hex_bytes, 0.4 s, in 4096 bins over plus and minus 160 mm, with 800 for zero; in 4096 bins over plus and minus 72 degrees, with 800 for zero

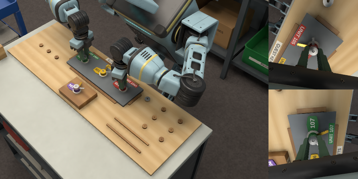R -239 1037 1094, 0 100 0, 57 0 82, 23. L -52 1037 914, 0 100 0, -37 0 -93, 23. Base. Camera 1097, 0 76 65, 100 0 0

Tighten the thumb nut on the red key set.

7FF8057FF8038007FCA858007FF7F37F98047F9A85800800800
